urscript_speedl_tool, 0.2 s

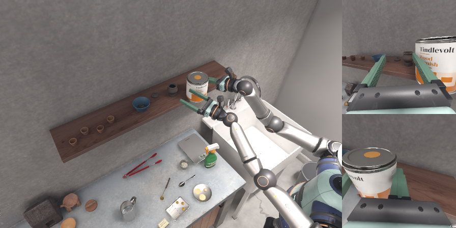R 162 741 962, -76 23 60, 62 -1 79, 0. L 73 740 828, -83 -14 54, 55 -1 84, 77. Camera 1384, 0 72 69, 100 1 0

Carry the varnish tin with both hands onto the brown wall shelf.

speedl(in_tool([-0.012, 0.001, 0.019, 0.00, 0.00, 0.00]), a=5) # right
rq_move(255) # right
speedl(in_tool([-0.021, 0.002, 0.000, 0.00, 0.00, 0.00]), a=5) # left
rq_move(0) # left
